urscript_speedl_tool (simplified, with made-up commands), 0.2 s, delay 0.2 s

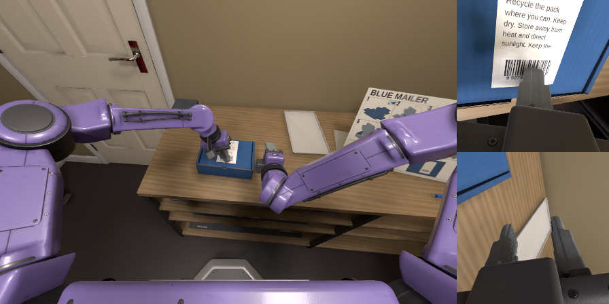R 137 461 360, 10 41 91, 5 -91 40, 40. L -7 536 388, 37 93 -4, 92 -38 -10, 0. Base. Head 0 52. Camera 621, 0 79 62, 100 0 0

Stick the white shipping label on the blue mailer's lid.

right: speedl(in_tool([0.000, 0.000, 0.000, 0.00, 0.00, 0.00]), a=5)
right: rq_move(146)
left: speedl(in_tool([0.003, -0.003, 0.004, 0.00, 0.00, 0.00]), a=5)
left: rq_move(255)
set_base([0.000, 0.000, 0.00])
set_head([0.00, 0.00])
